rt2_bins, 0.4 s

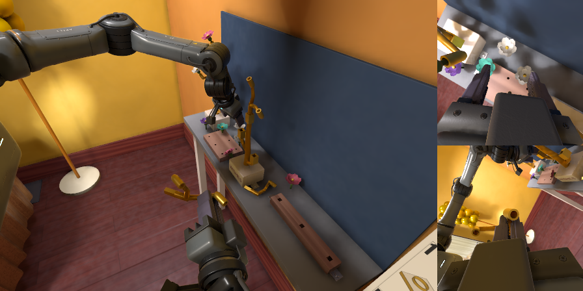R 396 -127 252, 25 96 -9, 56 -22 -80, 8. L 666 270 134, 42 30 -85, 33 -93 -17, 66. Base. Camera 304 -388 616, 32 70 -64, 90 -43 -3

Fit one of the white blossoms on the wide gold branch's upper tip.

0 128 128 128 128 128 128 255 156 151 91 135 128 138 76 128 128 128
